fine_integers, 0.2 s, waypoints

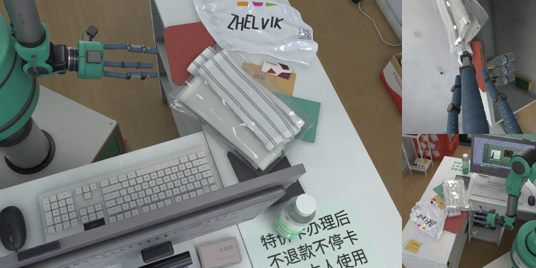R 253 -462 920, 55 -78 -29, -59 -12 -80, 58. Camera -318 -881 1969, 38 17 -91, 45 -89 2
25296,-46189,91961,-14138,20714,-18682,5831

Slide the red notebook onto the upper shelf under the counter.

26524,-45012,90130,-12191,19811,-18692,5829
